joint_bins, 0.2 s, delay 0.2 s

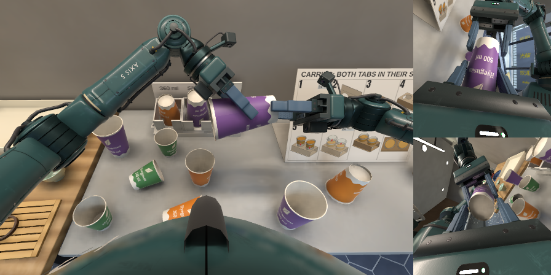R joints 60 67 -76 104 -4 53 -52, 425 -137 282, 2 100 3, 61 1 -79, 65. L joints 65 12 -53 81 -72 87 -6, 421 -84 280, -43 -71 -57, -76 -6 65, 62. Torso joints 388. Base. Head 0 49. Camera 108 0 554, 66 0 -75, 0 -100 0

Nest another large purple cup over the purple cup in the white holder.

129 128 128 128 127 128 129 137 128 128 128 128 128 128 128 142 128 128 128 128 128 128
